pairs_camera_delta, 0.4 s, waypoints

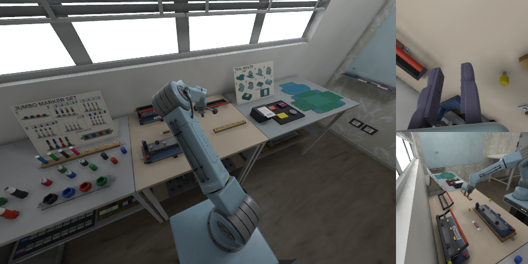R 33 -113 883, 15 44 88, -23 88 -41, 22. Head -23 46. Camera 669, 0 -70 -72

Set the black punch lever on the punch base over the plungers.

position x=+79 y=-90 z=+82 rotation rx=+5.9 ry=-11.5 rz=-21.7 | head pan=+0.1 tilt=+0.0
